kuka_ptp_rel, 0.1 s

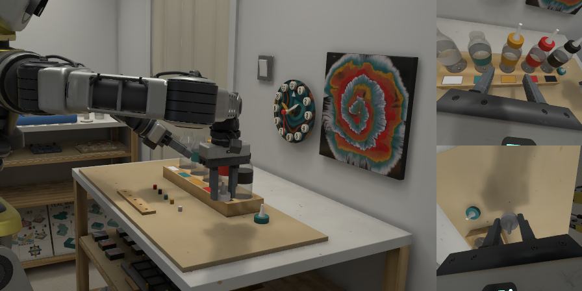R joints 89 64 -97 104 -92 82 -37, 430 -310 92, 0 0 -100, -98 22 0, 36. L joints 84 17 -101 108 24 -67 87, 502 -60 138, 75 -33 -57, -40 -92 0, 61. Torso joints 433. Base. Camera -306 -1143 448, 64 74 -21, 76 -65 3

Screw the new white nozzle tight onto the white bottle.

R: PTP_REL {A1 0.95, A2 -1.36, A3 1.14, A4 -1.06, A5 0.90, A6 1.86, A7 -11.46}
R: GRIP(25.0)
L: PTP_REL {A1 -0.01, A2 0.02, A3 -0.01, A4 -0.04, A5 0.00, A6 0.06, A7 -0.01}
